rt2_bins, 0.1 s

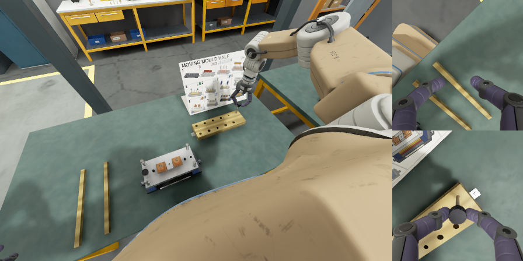R 412 -537 108, 0 0 -100, -78 -62 0, 18, tips 0 -17 145, 0 17 146. L 287 417 171, 0 0 -100, 76 65 0, 36, tips 0 27 146, 0 -26 147. Base. Head -32 55. Camera 78 -39 634, 48 -31 -82, -53 -85 0

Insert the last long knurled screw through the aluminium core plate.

0 127 130 136 127 128 130 249 128 128 128 128 128 128 128 128 128 128 128 128 181 128 128 128 128 128 128 128 128 128 128 128
